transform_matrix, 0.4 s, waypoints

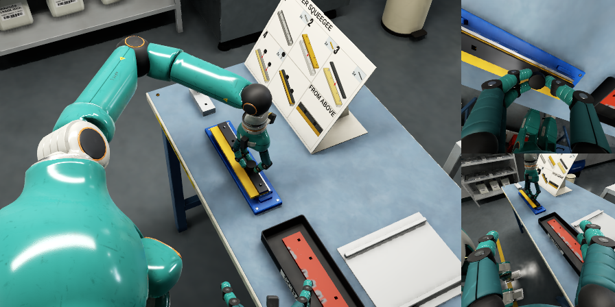R 335 -47 242, 24 86 -45, 96 -26 2, 126, tips 0 -75 146, 12 74 147, -12 74 147. L 419 369 72, 0 0 -100, 58 -81 0, 18, tips 0 18 146, 12 -17 146, -12 -18 146. Base. Camera 178 -422 1120, 14 62 -77, 98 -22 1
right matrix: 0.105 0.965 0.241 0.335 0.439 -0.263 0.859 -0.047 0.892 0.016 -0.451 0.242; gripper: 0.126; thumb: 0.000 -0.075 0.146; index: 0.012 0.074 0.147; middle: -0.012 0.074 0.147
left matrix: 0.812 0.584 -0.002 0.419 0.584 -0.812 0.002 0.369 0.000 -0.003 -1.000 0.072; gripper: 0.018; thumb: 0.000 0.018 0.146; index: 0.012 -0.017 0.146; middle: -0.012 -0.018 0.146
base: 0.000 0.000 0.000

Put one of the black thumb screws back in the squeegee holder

right matrix: 0.105 0.965 0.241 0.335 0.440 -0.263 0.859 -0.046 0.892 0.016 -0.452 0.243
left matrix: 0.966 -0.259 -0.006 0.418 -0.259 -0.966 0.004 0.371 -0.007 -0.002 -1.000 0.071; gripper: 0.004; thumb: 0.000 0.006 0.142; index: 0.012 -0.008 0.143; middle: -0.012 -0.011 0.144
